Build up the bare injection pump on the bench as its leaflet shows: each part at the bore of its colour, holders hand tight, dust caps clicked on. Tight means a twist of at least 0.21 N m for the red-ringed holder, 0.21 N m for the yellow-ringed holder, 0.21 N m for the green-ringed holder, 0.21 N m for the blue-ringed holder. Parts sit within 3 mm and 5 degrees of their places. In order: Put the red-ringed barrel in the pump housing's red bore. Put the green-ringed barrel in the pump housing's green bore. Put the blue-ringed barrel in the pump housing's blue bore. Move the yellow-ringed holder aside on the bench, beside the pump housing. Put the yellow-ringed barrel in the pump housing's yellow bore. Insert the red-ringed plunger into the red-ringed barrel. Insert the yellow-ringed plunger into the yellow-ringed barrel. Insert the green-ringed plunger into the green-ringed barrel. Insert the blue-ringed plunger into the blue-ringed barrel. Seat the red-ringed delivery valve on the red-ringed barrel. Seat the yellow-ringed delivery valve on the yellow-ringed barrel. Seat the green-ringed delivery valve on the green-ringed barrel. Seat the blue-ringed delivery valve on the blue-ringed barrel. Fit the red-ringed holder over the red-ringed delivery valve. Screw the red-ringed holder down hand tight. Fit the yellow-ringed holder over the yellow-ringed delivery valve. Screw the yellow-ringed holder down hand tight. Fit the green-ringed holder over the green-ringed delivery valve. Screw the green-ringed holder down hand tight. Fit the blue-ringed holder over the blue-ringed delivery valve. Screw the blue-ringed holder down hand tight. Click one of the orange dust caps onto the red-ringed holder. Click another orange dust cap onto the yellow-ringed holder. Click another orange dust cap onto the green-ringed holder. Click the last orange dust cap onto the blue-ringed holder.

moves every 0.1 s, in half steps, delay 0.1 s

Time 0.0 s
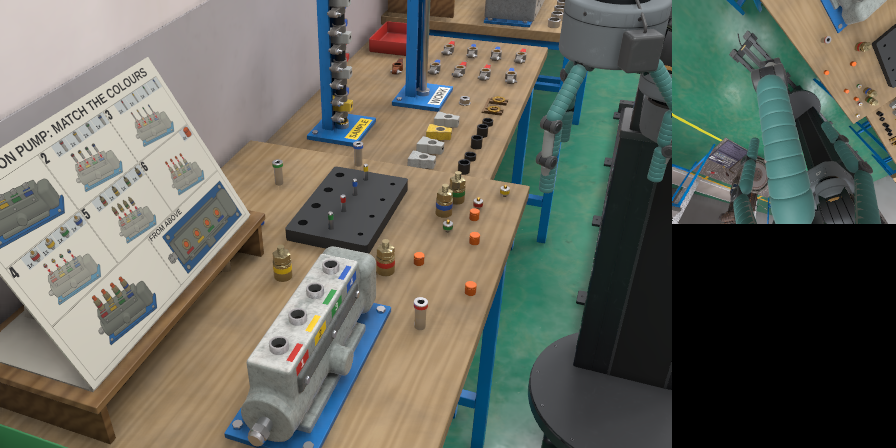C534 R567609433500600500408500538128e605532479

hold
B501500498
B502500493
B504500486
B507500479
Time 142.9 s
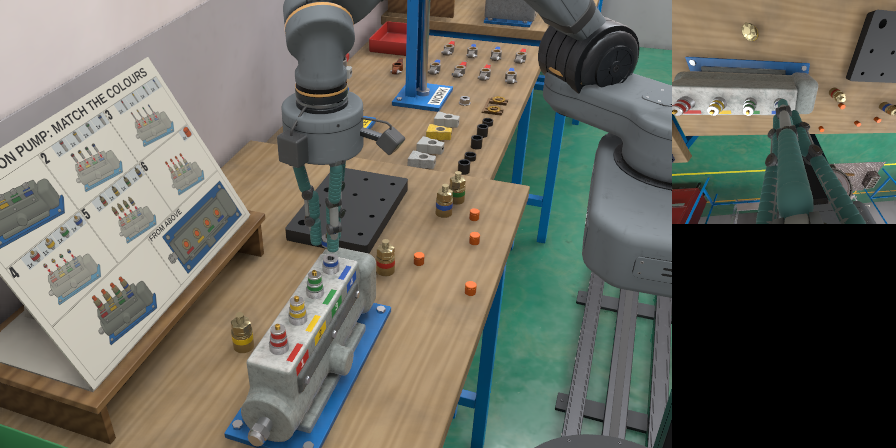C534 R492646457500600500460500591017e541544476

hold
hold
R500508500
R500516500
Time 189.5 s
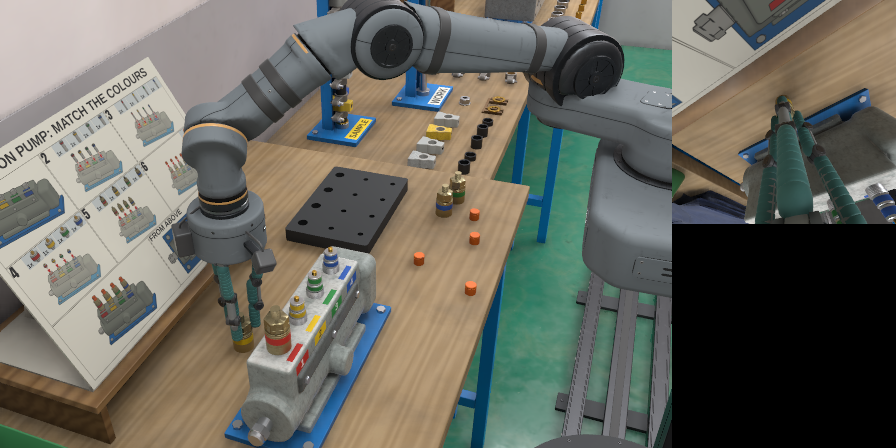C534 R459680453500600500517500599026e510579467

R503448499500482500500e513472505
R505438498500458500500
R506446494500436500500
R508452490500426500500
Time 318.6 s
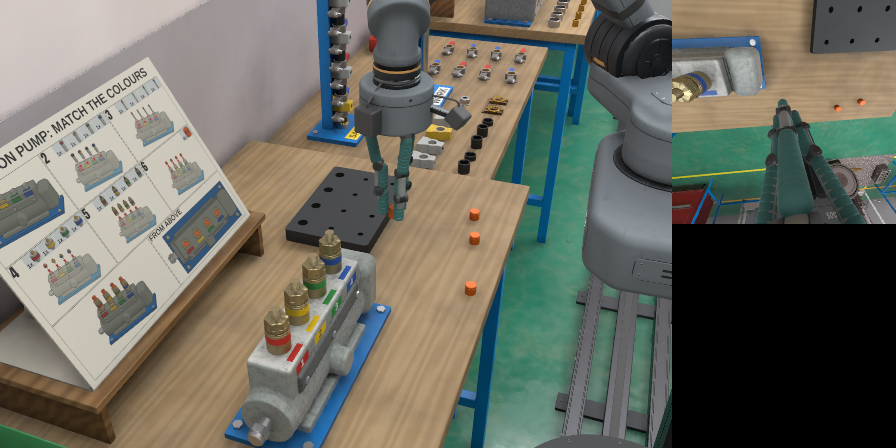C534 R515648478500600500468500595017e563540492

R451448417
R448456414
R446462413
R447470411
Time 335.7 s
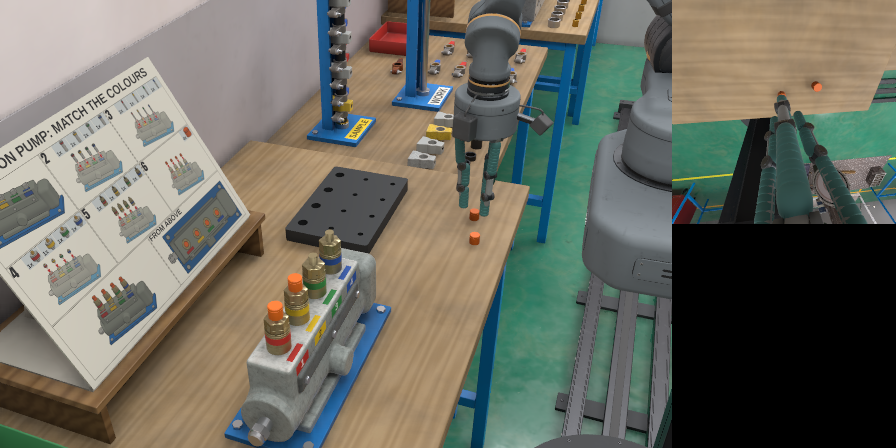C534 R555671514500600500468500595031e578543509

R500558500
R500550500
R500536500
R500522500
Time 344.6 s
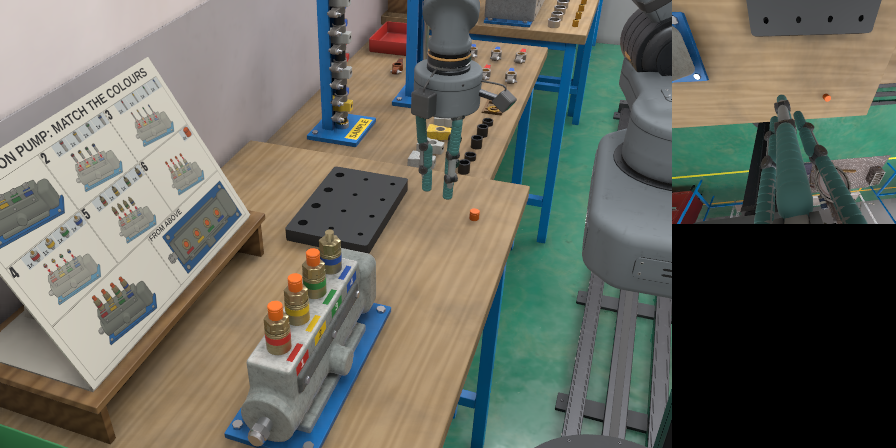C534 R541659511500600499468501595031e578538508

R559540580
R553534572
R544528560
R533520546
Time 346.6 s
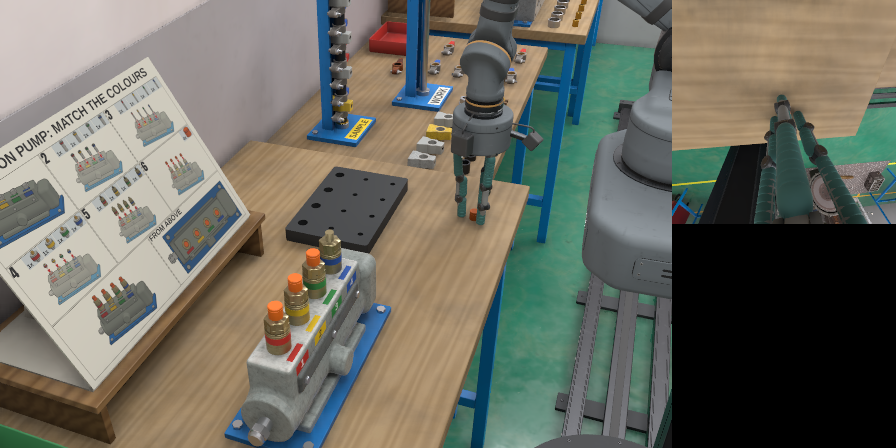C534 R558687533500600500468500595031e573556525

R500498500500500500479
hold
hold
hold
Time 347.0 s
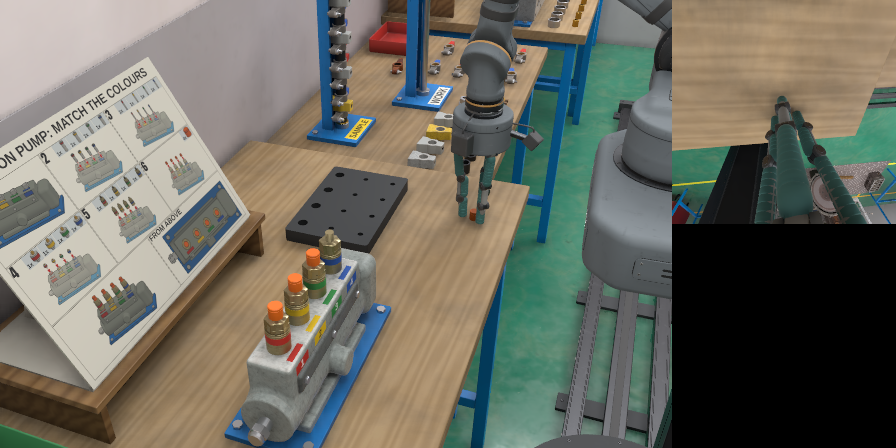C534 R558687533500600500468500595019e573556525

hold
hold
hold
R500500500500500500492
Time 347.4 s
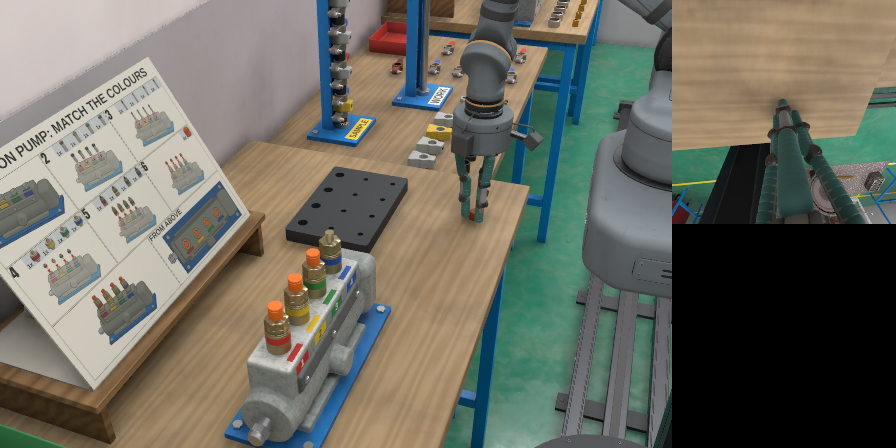C534 R558687533500600500468500595017e573556525

hold
hold
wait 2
R496472492
R487442483
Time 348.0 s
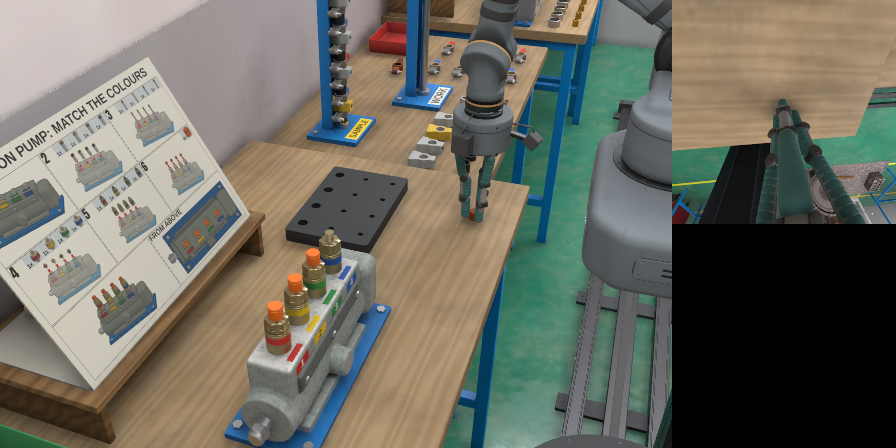C534 R558685533500600500468500595017e574554524

R471428462
R454430443
R444434431
R440440424
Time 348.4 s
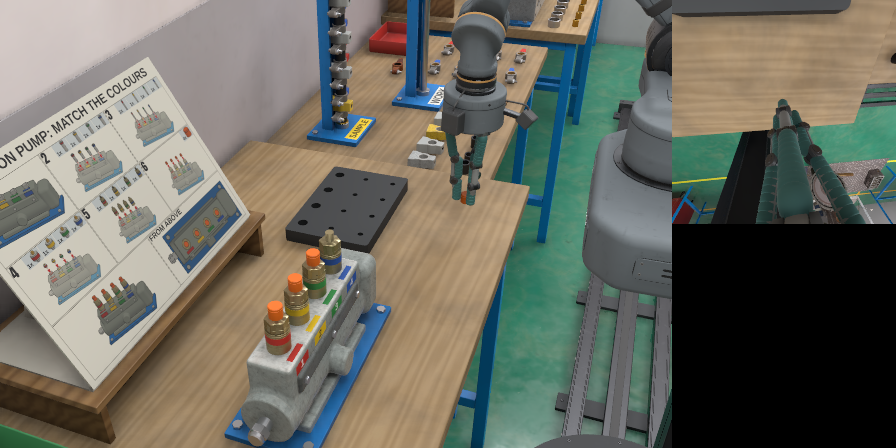C534 R550671524500600500468500595017e576545517

R441446422e497480450
R437450420
R435452420
R433454419
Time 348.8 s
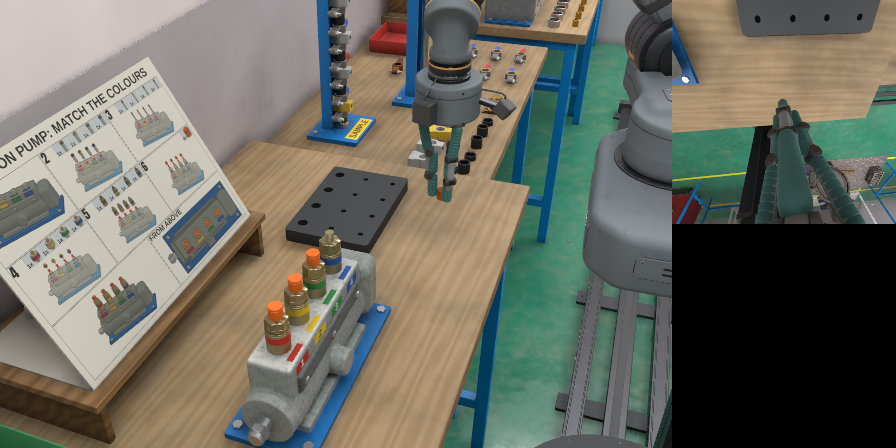C534 R537659508500600500468500595017e575540506

R433456419
R434458417
R434460417
R433462419
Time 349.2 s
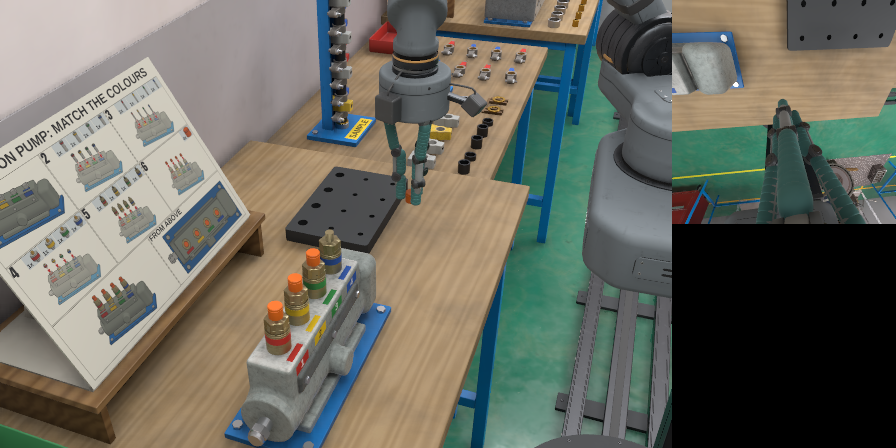C534 R520649488500600500468500595017e566538496

R433464419
R434466417
R432466417
R435470420
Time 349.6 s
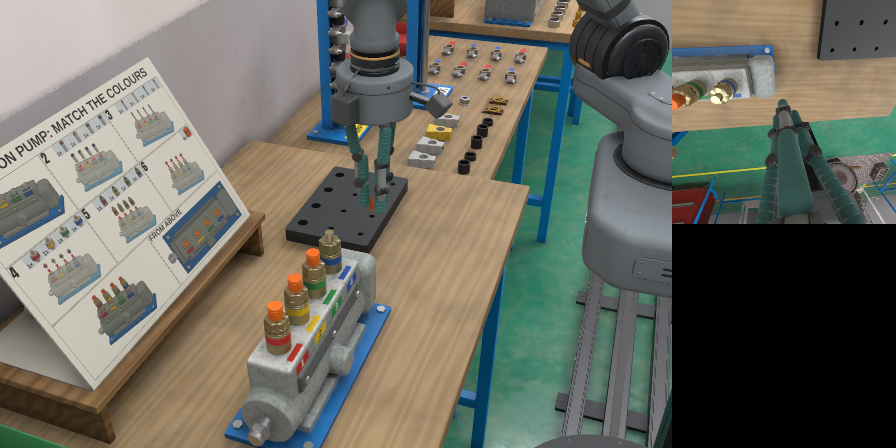C534 R505641470501600500468500595017e555540487

R442476431
R451480440
R463486455
R475494470
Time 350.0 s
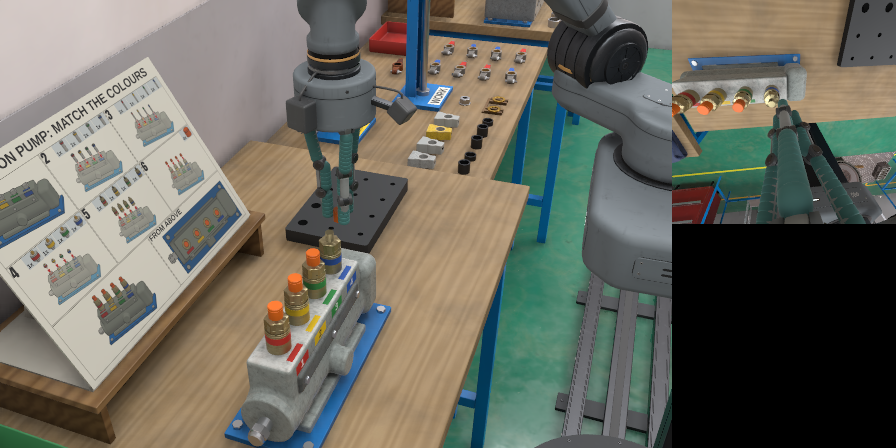C534 R495636458501600500468500595017e548542480

R486498485
hold
hold
hold
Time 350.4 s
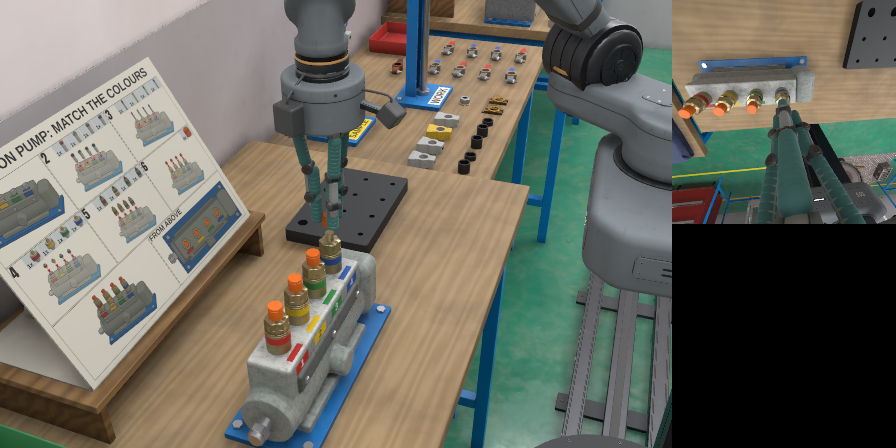C534 R493636456500600500468500595017e545543478

R500508500e501512503
R500516500e496514499
R500518500
R498516499
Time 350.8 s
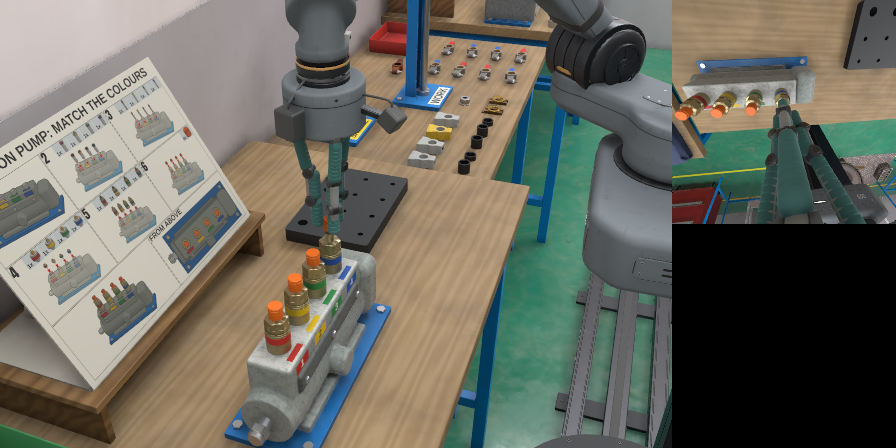C534 R493638456500600500468500595017e544545478

R500516500
R502518501
R500518500
R500516500
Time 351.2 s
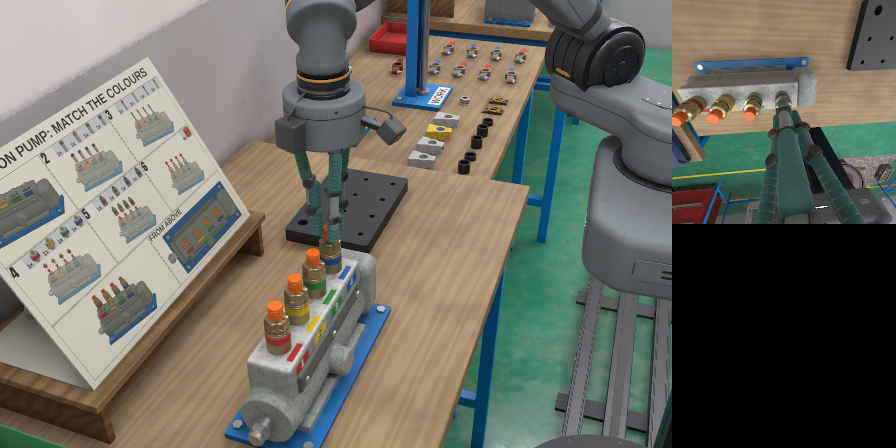C534 R493642455500600500468500595017e543546477

R500512500
hold
hold
R500504500
R500498500
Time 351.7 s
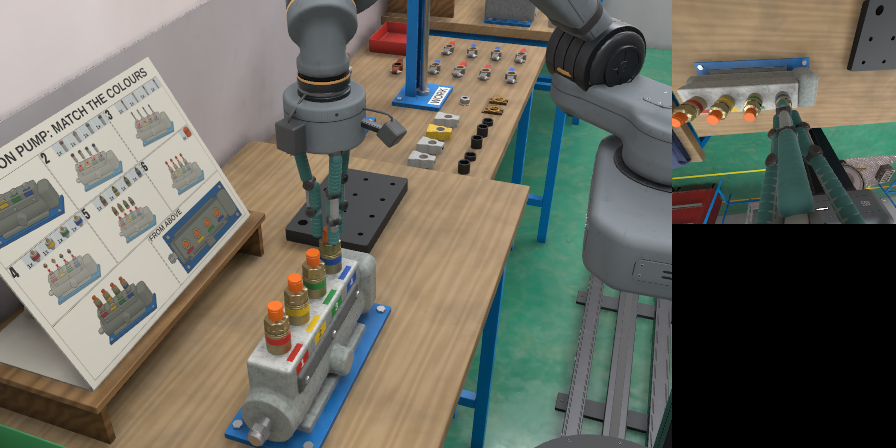C534 R493642455500600500468500595017e543546477

hold
R502496501
hold
hold
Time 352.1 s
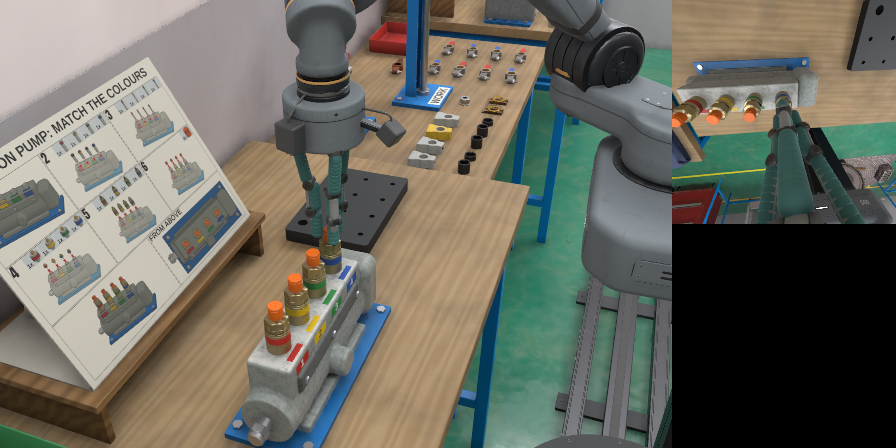C534 R493642455500600500468500595017e544546477

R500496500500500500514
R500496500500500500511
hold
hold
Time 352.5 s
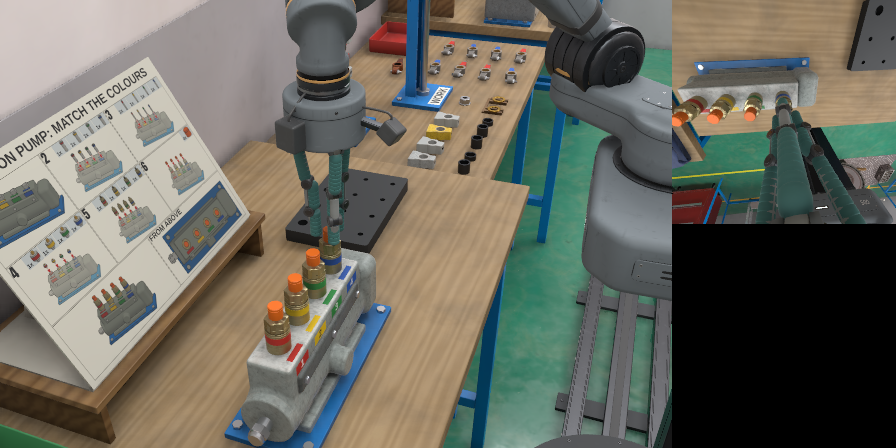C534 R493641455500600500468500595024e544546477

R500502500
hold
hold
hold
R506476502
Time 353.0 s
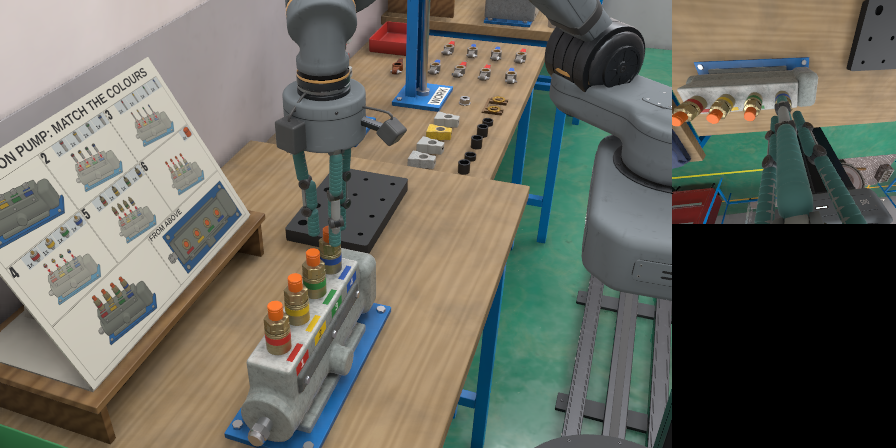C534 R493642455500600500468500595028e544546477

R515452505500500500540
R540436514500500500540
R562434522501500498540
R566442523501500498538
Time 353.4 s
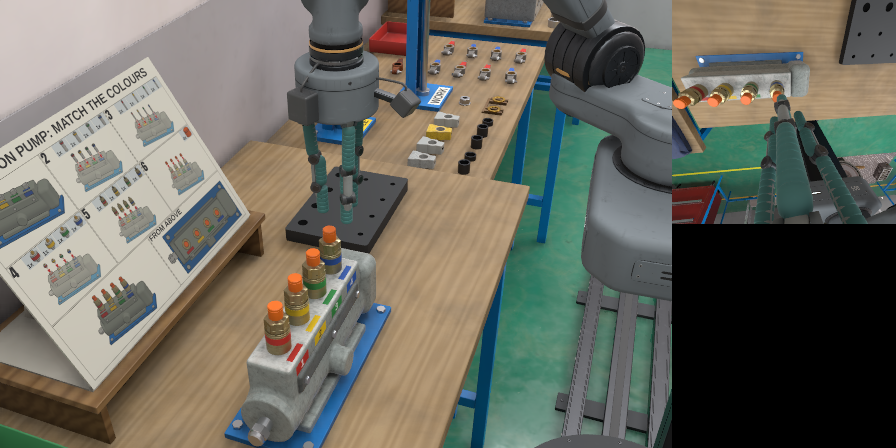C534 R498631457499600500468500595035e549541480

R558454521
R543470515
R532482511
R517492506
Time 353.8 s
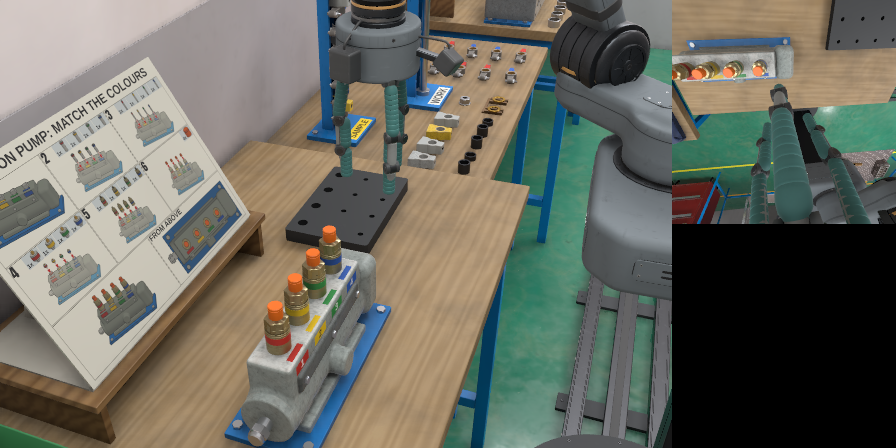C534 R510622461499600500468500595070e562534485

hold
hold
hold
hold
